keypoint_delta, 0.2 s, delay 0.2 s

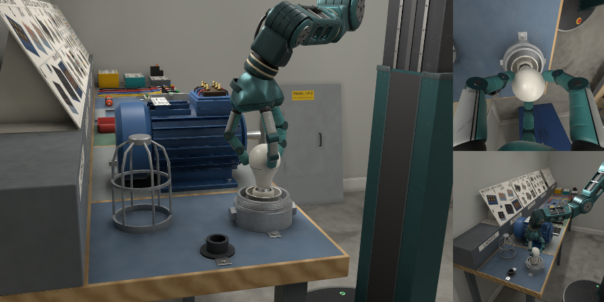R 75 255 878, 16 99 -4, 95 -16 -26, 56, tips 0 -36 153, 32 18 153, -32 18 153. Base. Camera 387, 0 27 96, 100 -2 0

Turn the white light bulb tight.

R503500506519498501470503475t500509497i487492496m511493496 B500500500
